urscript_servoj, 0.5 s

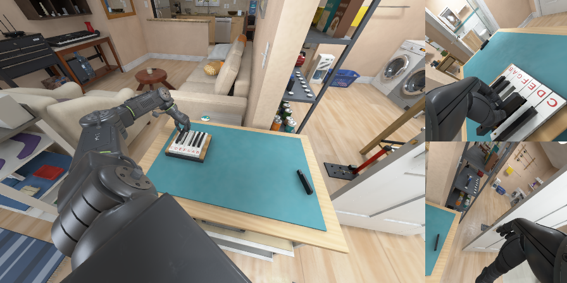R joints 162 31 -135 76 -54 76 -151, 516 -214 1414, 0 0 -100, 100 0 0, 81, tips 13 -10 103, 18 89 104, 3 90 105, -11 90 102, -24 88 86. L joints 31 76 -36 62 115 -80 -89, 423 552 927, -3 5 -100, -44 90 6, 7, tips 13 -27 104, 18 -46 105, 3 -47 105, -10 -46 102, -23 -43 91. Torso joints 762. Base. Head 42 46. Camera 110 61 1433, 52 46 -72, 67 -74 0
servoj([2.8198, 0.5382, -2.3577, 1.3248, -0.9473, 1.3213, -2.6440]) # right
rq_move(0) # right
set_thumb([0.013, -0.010, 0.103]) # right
set_index([0.018, 0.089, 0.104]) # right
set_middle([0.003, 0.090, 0.105]) # right
set_ring([-0.011, 0.090, 0.102]) # right
set_little([-0.024, 0.088, 0.086]) # right
servoj([0.5496, 1.3320, -0.6215, 1.0776, 2.0079, -1.3911, -1.5585]) # left
rq_move(233) # left
set_thumb([0.013, -0.027, 0.104]) # left
set_index([0.018, -0.046, 0.105]) # left
set_middle([0.003, -0.047, 0.105]) # left
set_ring([-0.010, -0.046, 0.102]) # left
set_little([-0.023, -0.043, 0.091]) # left
set_torso([0.762])
set_base([0.000, 0.000, 0.0000])
set_head([0.7313, 0.8020])

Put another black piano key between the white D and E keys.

servoj([2.8234, 0.5361, -2.3564, 1.3289, -0.9465, 1.3214, -2.6384]) # right
servoj([0.5492, 1.3320, -0.6214, 1.0726, 2.0089, -1.3934, -1.5639]) # left
rq_move(255) # left
set_thumb([0.014, -0.039, 0.101]) # left
set_index([0.017, -0.038, 0.102]) # left
set_middle([0.003, -0.044, 0.103]) # left
set_ring([-0.010, -0.045, 0.101]) # left
set_base([0.000, -0.001, -0.0016])
